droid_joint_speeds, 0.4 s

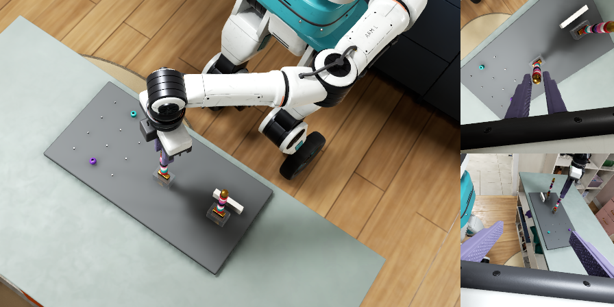R joints 80 90 -47 103 -36 88 -54, 365 -299 387, 21 80 -57, 98 -18 10, 128. L joints 97 9 -88 46 -88 97 -161, 606 107 177, 0 0 -100, 31 95 0, 23. Torso joints 355. Camera 961 460 1344, -35 -20 -91, -69 72 11

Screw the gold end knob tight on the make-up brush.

[0.00, 0.00, 0.00, 0.00, 0.00, 0.00, 0.00, 0.00, 0.01, 0.00, -0.02, 0.00, 0.01, -0.01, 2.00, 0.82, 0.000]
